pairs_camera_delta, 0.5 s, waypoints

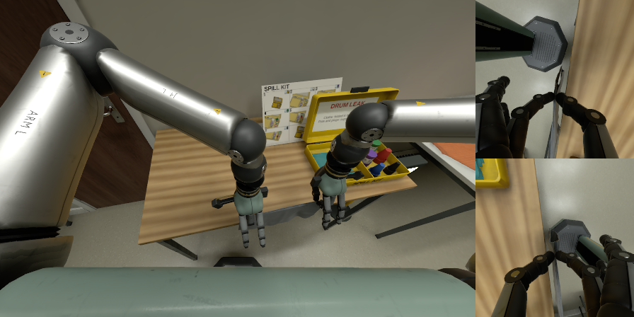R 274 142 540, 4 72 69, 20 67 -71, 0, tips 0 -9 144, 23 78 145, 0 8 146, -23 78 145. L 30 183 502, 3 73 69, -20 -67 72, 0, tips 0 11 145, 23 -78 145, 0 -7 147, -23 -86 142. Base. Head 0 52. Camera 641, 0 -61 -79

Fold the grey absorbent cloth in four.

R: position x=-13 y=-18 z=+68 rotation rx=+0.2 ry=+0.0 rz=+0.0 thumb thumb_x=+0 thumb_y=+13 thumb_z=-6 index index_x=+0 index_y=+0 index_z=+0 middle middle_x=+0 middle_y=-18 middle_z=-10 ring ring_x=+0 ring_y=+0 ring_z=+0 | L: position x=-12 y=-17 z=+68 rotation rx=+0.1 ry=+0.0 rz=+0.0 grip=-1 thumb thumb_x=+0 thumb_y=-12 thumb_z=-6 index index_x=+0 index_y=+0 index_z=+0 middle middle_x=+0 middle_y=+21 middle_z=-11 ring ring_x=+0 ring_y=-3 ring_z=-2 | base forward=+0 left=+0 turn_left=+0.0
